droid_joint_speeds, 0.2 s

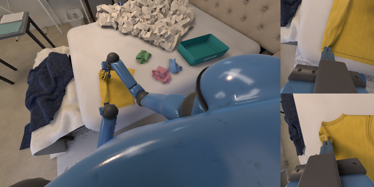R joints -14 32 86 11 -83 28, 698 -20 97, 50 32 -80, -10 -90 -42, 2. L joints -40 -8 132 -32 -104 19, 402 89 44, 52 22 -82, -7 -95 -30, 3. Torso joints 468. Base. Camera 88 -29 691, 42 -22 -88, -45 -89 0

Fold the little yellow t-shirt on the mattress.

[0.16, -0.16, -0.01, 0.22, 0.18, -0.07, 1.00, -0.16, 0.04, -0.13, -0.16, -0.04, 0.11, 0.95, 0.000, 0.000, 0.000, 0.00]
